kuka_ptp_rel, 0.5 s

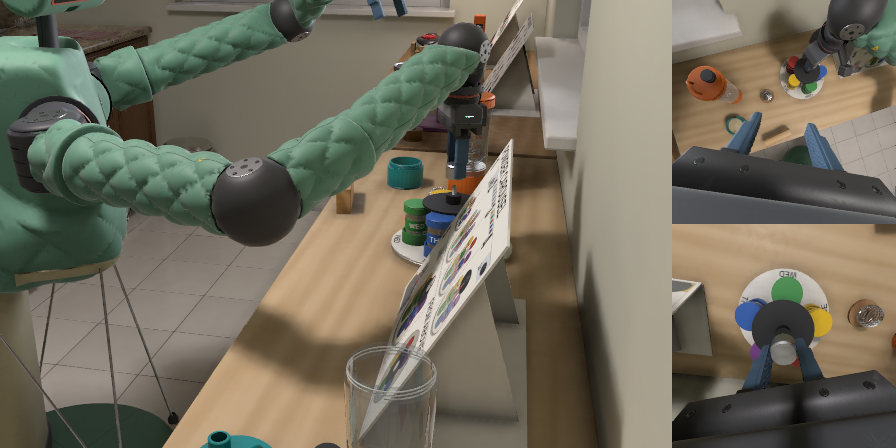R joints 96 58 -78 98 -85 106 -136, 780 -394 156, 0 1 -100, 5 100 1, 33. L joints 105 12 -62 90 -86 99 29, 712 -170 404, 25 -33 -91, -80 -61 0, 61. Torso joints 496. Camera 306 -1674 575, 18 91 -36, 98 -20 0

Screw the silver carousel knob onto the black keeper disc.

R: PTP_REL {A1 -1.77, A2 0.52, A3 -0.36, A4 0.92, A5 -1.06, A6 -1.73, A7 0.07}
R: GRIP(0.3)
